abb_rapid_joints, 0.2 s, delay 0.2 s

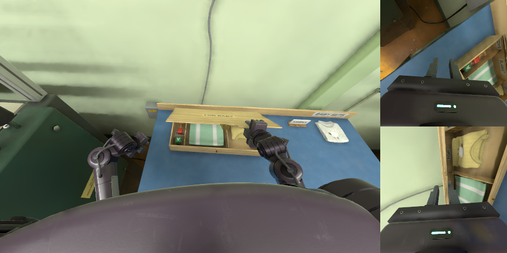R joints -39 16 14 138 -9 -46 -62, 428 -318 267, 80 -12 -59, -58 9 -81, 23. L joints -13 -3 13 119 -62 -80 -85, 422 207 164, 37 -7 -93, 64 -70 31, 28. Torso joints 886. Base. Head -6 57. Camera 121 -8 784, 54 -5 -84, -10 -100 0
T_ROB_R: MoveAbsJ [-39.3,15.7,14.0,137.6,-9.1,-46.2,-62.0], vmax, fine, tool0;
T_ROB_R: g_MoveTo 23.1;
T_ROB_L: MoveAbsJ [-12.5,-2.9,13.1,118.6,-62.5,-80.0,-85.2], vmax, fine, tool0;
T_ROB_L: g_MoveTo 27.8;
Set_torso [886.4];
Set_base [0.0,0.0,0.0];
Set_head [-5.7,57.3];

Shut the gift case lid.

T_ROB_R: MoveAbsJ [-48.4,12.4,8.2,133.6,3.5,-30.3,-72.8], vmax, fine, tool0;
T_ROB_R: g_MoveTo 22.9;
T_ROB_L: MoveAbsJ [-12.6,-2.8,13.0,118.6,-62.4,-80.0,-85.2], vmax, fine, tool0;
Set_base [0.0,0.1,0.0];
